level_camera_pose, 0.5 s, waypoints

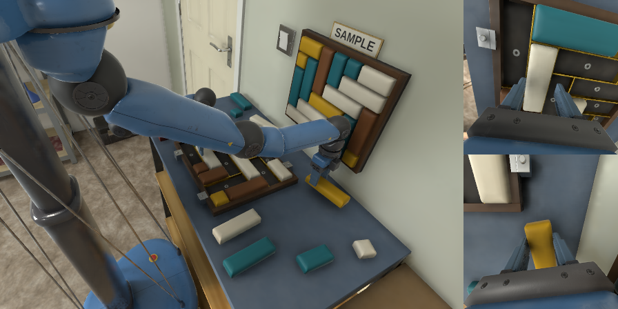R 340 680 652, 0 100 0, 78 0 62, 48. L -62 679 796, 4 100 0, 88 -4 47, 58. Base. Camera 741, 3 66 75, 100 -4 0
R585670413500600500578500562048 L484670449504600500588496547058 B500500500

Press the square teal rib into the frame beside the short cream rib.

R566662421501600501581499558038 L492668470504600501586496551071
